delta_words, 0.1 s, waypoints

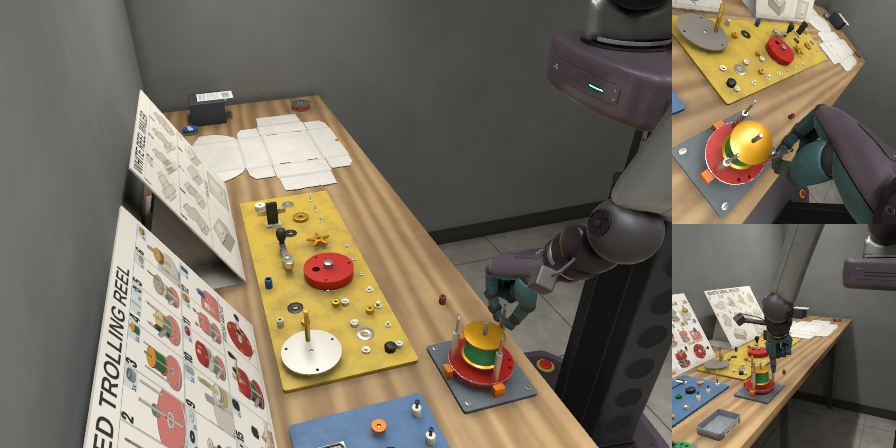R 232 529 585, -1 100 3, -61 -2 79, 0, tips 15 37 124, 16 57 126, 6 44 67, -9 41 60, -21 40 54. Base. Camera 614, -1 53 85, 100 3 0

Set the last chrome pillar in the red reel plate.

R down 7 tipaway 0t501505499i501494498m500500500r500500500l500500500 B500501500
